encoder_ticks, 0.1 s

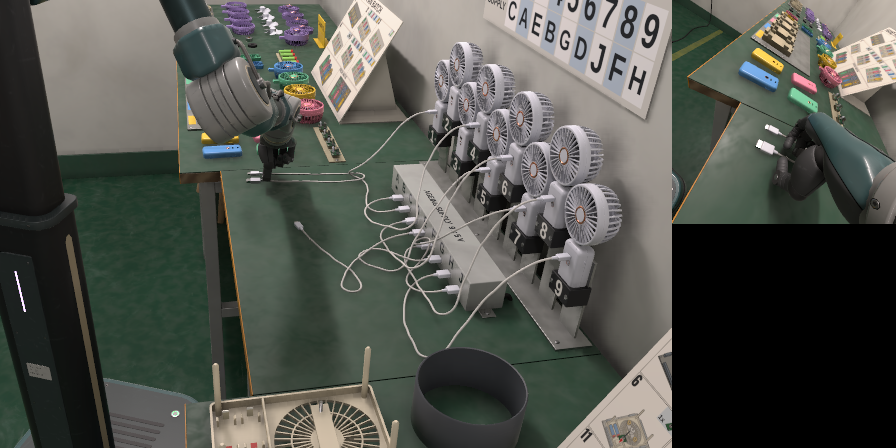R joints -33 34 3 104 47 -35 -17, 310 -288 814, -2 7 -100, 97 25 0, 5, tips 17 32 107, 18 62 108, 6 44 74, -10 40 66, -21 39 60. Torso joints 877. Base. Camera -937 -695 1470, 85 17 -51, 22 -97 4
1667,2438,2086,3235,2582,1648,1857,5,17,32,107,18,62,108,6,44,74,-10,40,66,-21,39,60,877,0,0,2048

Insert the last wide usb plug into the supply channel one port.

1663,2409,2094,3245,2544,1640,1881,6,17,32,106,18,62,108,6,43,74,-10,40,66,-21,39,60,877,0,0,2048
